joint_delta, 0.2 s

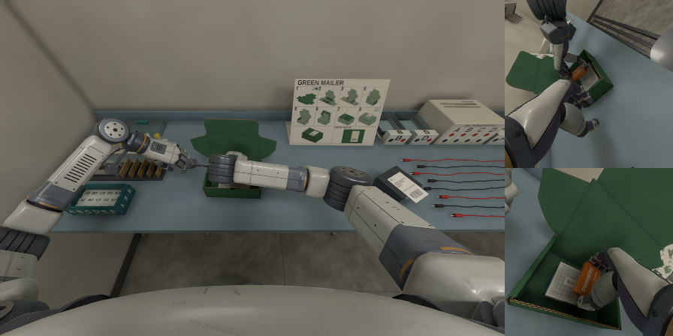R joints 58 5 -83 92 15 -95 89, 537 75 85, 11 -1 -99, 98 -15 11, 71, tips 14 6 124, 21 94 127, 4 91 125, -13 91 121, -27 90 109. L joints 33 52 -28 97 90 -80 -72, 519 273 128, 20 -1 -98, 4 100 0, 33, tips 15 -23 124, 21 -71 125, 4 -71 125, -13 -72 121, -27 -73 109. Torso joints 732. Base. Head 0 52. Camera 125 0 636, 62 0 -79, 0 -100 0

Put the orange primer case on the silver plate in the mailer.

R485495516456538533472485t499513499i500499500m500490499r501497500l500502500 L500500500501500500500501t500500500i500500500m500499500r500501500l500500500 B500500500 E499500
